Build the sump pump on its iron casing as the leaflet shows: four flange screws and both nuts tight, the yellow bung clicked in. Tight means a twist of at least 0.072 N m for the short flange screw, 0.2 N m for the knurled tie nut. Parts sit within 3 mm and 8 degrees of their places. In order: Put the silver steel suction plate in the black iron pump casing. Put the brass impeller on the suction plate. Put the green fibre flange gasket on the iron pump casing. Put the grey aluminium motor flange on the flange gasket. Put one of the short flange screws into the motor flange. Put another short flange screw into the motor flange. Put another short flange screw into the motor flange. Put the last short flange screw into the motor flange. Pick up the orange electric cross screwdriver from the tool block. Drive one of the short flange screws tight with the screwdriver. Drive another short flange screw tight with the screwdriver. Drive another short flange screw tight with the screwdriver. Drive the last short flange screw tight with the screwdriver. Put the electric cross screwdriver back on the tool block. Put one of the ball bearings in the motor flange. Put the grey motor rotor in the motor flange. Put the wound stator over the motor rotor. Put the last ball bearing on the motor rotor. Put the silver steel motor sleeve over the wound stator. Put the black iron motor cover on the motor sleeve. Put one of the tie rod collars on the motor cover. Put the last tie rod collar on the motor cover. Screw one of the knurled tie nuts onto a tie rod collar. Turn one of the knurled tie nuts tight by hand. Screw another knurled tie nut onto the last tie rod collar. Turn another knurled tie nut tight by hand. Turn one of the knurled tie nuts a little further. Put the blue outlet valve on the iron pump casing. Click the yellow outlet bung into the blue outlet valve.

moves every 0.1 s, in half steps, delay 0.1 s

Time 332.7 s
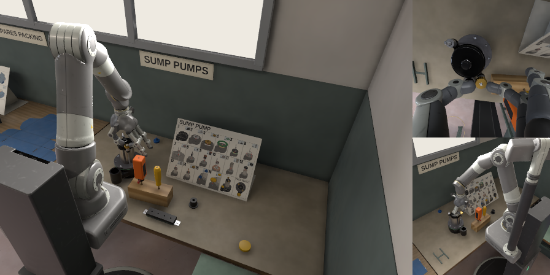C536 R415705515500600500600500491022t500476658i530601674m500521660r470601674e412565447

R500500500500408500500i500514491r500513491
R500500500500408500500t500501500i500513491r500517488
R500500500500406500500i500511492r500514489
R500500502500408500500i500511491r500510492
R500500502500408500500r500506495
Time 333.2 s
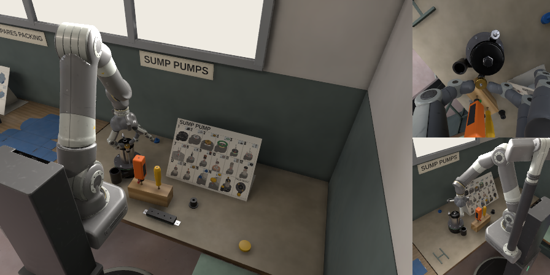C536 R415706515500600500568500573023t500476658i530618663m500522660r470620661e415566447

R500500500500414500500i500504496
R500500500500448500500i500505496
R500500500500484500500r500501499
hold
Ri500501499
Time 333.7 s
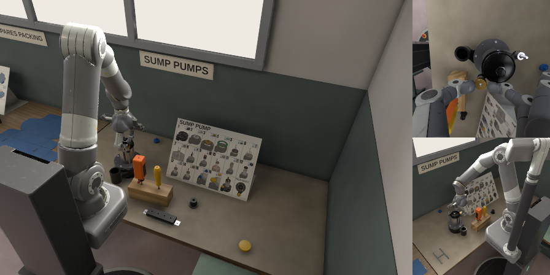C536 R415706516500600500524500597023t500476658i530624657m500522660r470624657e417566446

Rt500504500m500496500
Rt500505500m500495500
R500500500500508500500t500499500m500495500
R500500500500540500500t500500499m500499499
R500502500500574500500t500502498i500497503m500497498r500497502
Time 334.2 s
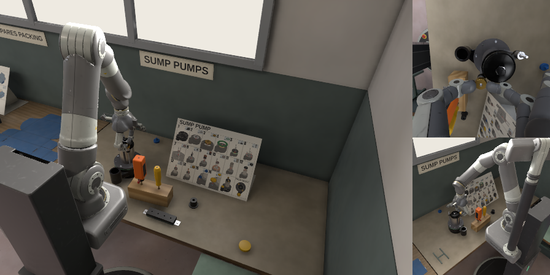C536 R415705516500600500531500595019t500477658i530625657m500519660r470624657e416566446

R500500498500590500500i500494505m500496498r500495505
R502500498500594500500t500503499i500493506r500494505
R500500498500594500500i500494505m500495498r500492506
R500500498500592500500t500504499i500492506m500494498r500492506
R500500498500592500500t500504498i500492506m500493497r500492506
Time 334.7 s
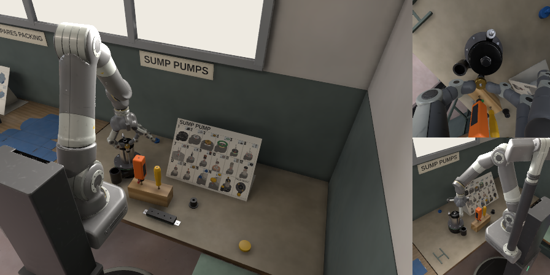C536 R415705516500600500593500537018t500478658i530617663m500519660r470616664e412565447

R500500498500592500500t500505498i500492505m500492497r500492505
R500502498500592500500i500492505r500492505e494500499
R498502498500586500500i500493505r500492505
R498502498500554500500i500492505r500492505
Ri500495503r500492504
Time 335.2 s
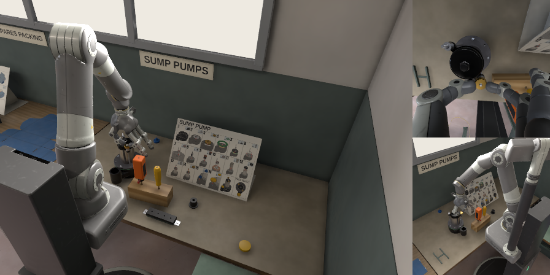C536 R415705515500600500590500456018t500478658i530606671m500519660r470604672e410565447

Ri500499500r500494503
Ri500499500r500495502
R500500500500500500500
Ri500497502r500497501
Ri500496502
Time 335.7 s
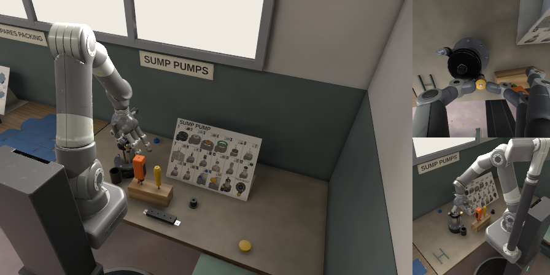C536 R415705515500600500588500452018t500478658i530601674m500519660r470596676e410565447

hold
Ri500499500m500493497
R498500500500498500500t500502499i500502499m500497499
R498502498500494500500t500499500m500501500
R498502498500466500500t500498500m500502500
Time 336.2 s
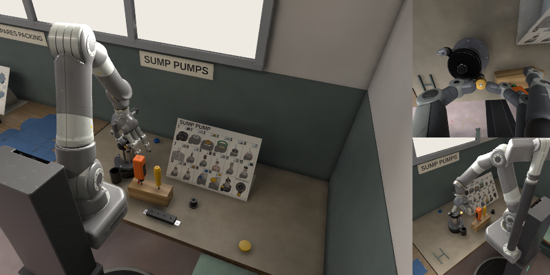C536 R415705515500600500589500454018t500478658i530599675m500519660r470595676e410565446

R500500500500430500500t500497500m500503500
R500500502500412500500
R502500502500408500500m500501500
R502500500500408500500i500512493r500514493
R500500500500408500500t500501500i500516490r500520489
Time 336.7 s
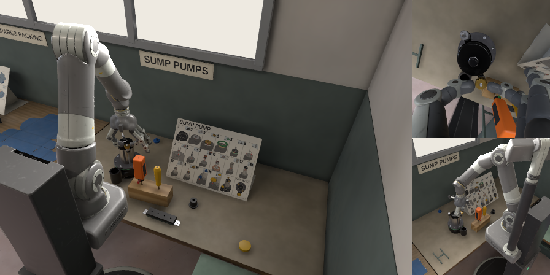C536 R415706515500600500597500523023t500475658i530600674m500522660r470595676e413566446

R500500500500406500500i500515490
R500500502500408500500i500513490r500515489
R500500502500408500500i500510492r500512491
R498500500500410500500i500507494r500509493
R500500500500440500500i500504496
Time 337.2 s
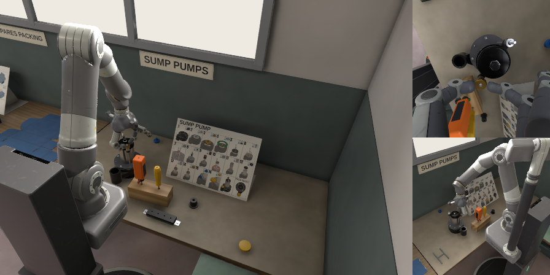C536 R415706516500600500542500591022t500476658i530622660m500522660r470622659e417566446

R500500500500478500500i500502498r500501499
Rr500502498
hold
Rt500502500m500498500r500502498
Rt500505500m500495500
R500498500500504500500
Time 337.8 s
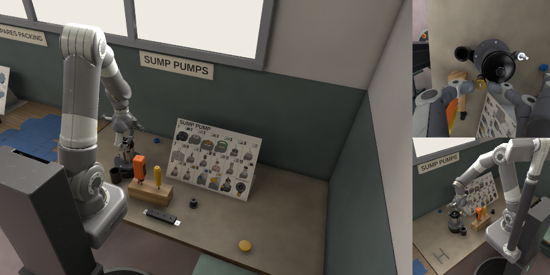C536 R415706516500600500525500597021t500477658i530624657m500521660r470622659e417566446

R502498500500534500500t500500499m500499500
R502500500500570500500t500501498i500499501m500497498r500502498
R500502500500588500500t500502498i500494505m500496497r500499501
R500502500500592500500i500493506m500496498r500497503
R500500498500592500500t500504499i500492506m500494498r500495504
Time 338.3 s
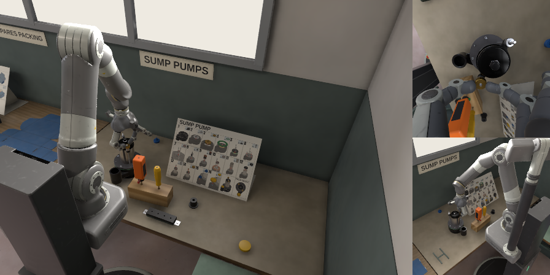C536 R415706516500600500571500570018t500477658i530621660m500519660r470620661e414566447

R500500498500592500500t500505498i500492506m500493497r500493505
R500500498500594500500i500492506m500492497r500493505
R500502498500592500500i500492505r500492506
R500502498500592500500i500492505r500492505
R498502498500590500500i500492505
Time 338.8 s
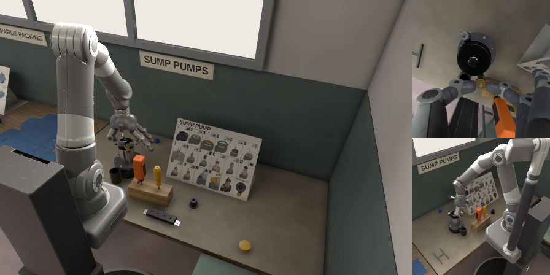C536 R415705515500600500599500488018t500478658i530609669m500519660r470611668e410565447

R498502498500560500500i500492505r500497502
R498502498500522500500i500492504r500495503
Ri500493504
Ri500494503r500498501
Rm500493497r500499500
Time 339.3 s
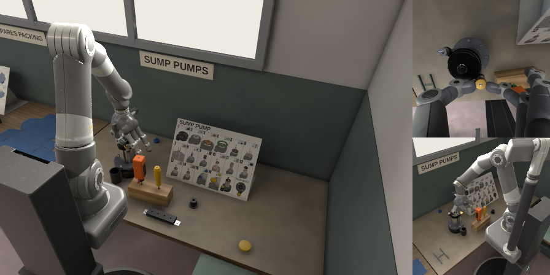C536 R415706515500600500588500453018t500478658i530598675m500519660r470602674e409565446

Rt500502499i500500499m500497499r500501500
R498500498500494500500t500499500i500503498m500501500r500501500
R500500500500466500500t500498500m500502500
R500502500500430500500t500497500
R500502500500410500500t500498500i500503499m500502500r500501499
